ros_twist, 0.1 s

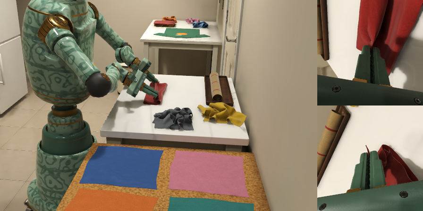R 478 -111 876, 88 1 -47, -33 -70 -63, 3. L 455 110 863, 77 2 -64, -64 6 -77, 3. Base. Camera 630 -1650 1461, -8 92 -38, 100 9 2

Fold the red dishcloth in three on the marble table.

right_twist: {linear: {x: -0.027, y: -0.008, z: 0.022}, angular: {x: -0.05, y: 0.17, z: 0.00}}
right_gripper: {position: 0.025}
left_twist: {linear: {x: -0.021, y: 0.004, z: 0.021}, angular: {x: 0.06, y: 0.11, z: 0.00}}
left_gripper: {position: 0.025}
cmd_vel: {linear: {x: 0.000, y: 0.000}, angular: {z: 0.00}}
